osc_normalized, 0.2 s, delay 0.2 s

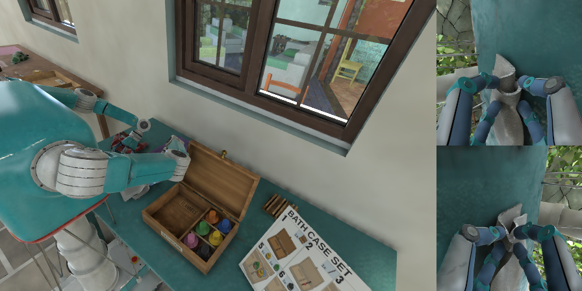R 320 -92 40, -82 1 -58, -41 70 59, 17, tips 0 -16 122, 16 0 121, 0 15 121, -14 0 121. L 323 140 38, -81 0 -58, 40 73 -56, 35, tips 0 24 123, 24 0 123, 0 -24 123, -24 0 123. Base. Camera -80 -699 811, 67 42 -61, 59 -80 10

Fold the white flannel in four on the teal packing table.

[0.030, 0.013, 0.043, -0.002, -0.173, 0.001, 0.69, 0.000, 0.000, 0.000, 0.000, 0.000, 0.000, 0.000, 0.000, 0.000, 0.000, 0.000, 0.000, 0.035, 0.014, 0.045, 0.006, -0.190, 0.006, 0.45, 0.000, 0.000, 0.000, 0.000, 0.000, 0.000, 0.000, 0.000, 0.000, 0.000, 0.000, 0.000, 0.000, 0.000, 0.000]
